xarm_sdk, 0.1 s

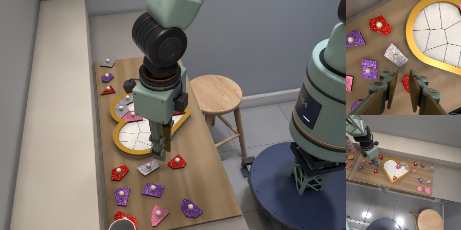R 676 169 87, 1 -2 -100, -58 -82 1, 24. Base. Camera 772 752 783, -15 -70 -70, -98 22 -1
arm.set_servo_cartesian([675.7, 168.5, 86.8, 179.3, -0.9, -35.1])
arm.set_gripper_position(114)
base.move(0.0, 0.0, 0.0)

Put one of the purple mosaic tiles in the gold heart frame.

arm.set_servo_cartesian([656.7, 234.7, 86.7, 180.1, -0.1, -35.6])
base.move(0.0, 0.2, 0.0)
